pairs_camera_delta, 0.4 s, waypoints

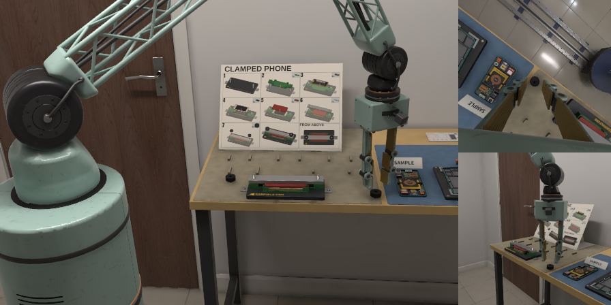R 415 70 1540, 6 91 42, -93 20 -30, 45. Base. Camera 801, -6 -90 -42

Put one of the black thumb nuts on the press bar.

position x=+2 y=+29 z=+14 rotation rx=+0.0 ry=+0.2 rz=-0.1 | base forward=+0 left=+0 turn_left=+0.0
